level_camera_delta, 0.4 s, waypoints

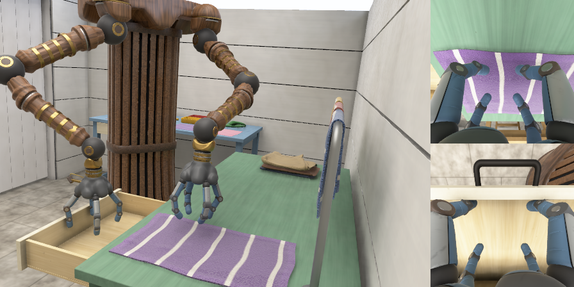R -418 598 1192, 0 100 1, 91 0 42, 149, tips 0 -84 179, 79 4 180, 0 84 179, -84 0 179. L -34 482 1054, -6 99 -16, 90 12 42, 85, tips 0 52 179, 52 0 179, 0 -52 179, -52 0 179. Base. Camera 1343, 2 22 98, 100 -7 0

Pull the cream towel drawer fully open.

R477501509499499500502t500499500i510493498m500500500r500500500 L499500500500500500501t500500500i500500500m500500500r500500500
